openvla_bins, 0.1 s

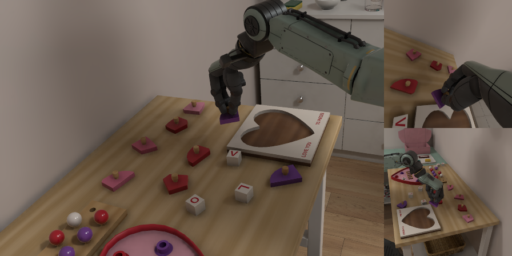R 92 -52 987, 13 85 50, -53 -37 76, 3, tips 20 44 148, 31 66 150, 8 67 149, -14 51 68. Base. Camera 561, -13 -85 -51

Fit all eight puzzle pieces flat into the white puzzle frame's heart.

131 129 126 125 110 117 0 128 128 128 128 128 128 128 128 128 128 128 128 128 128 128
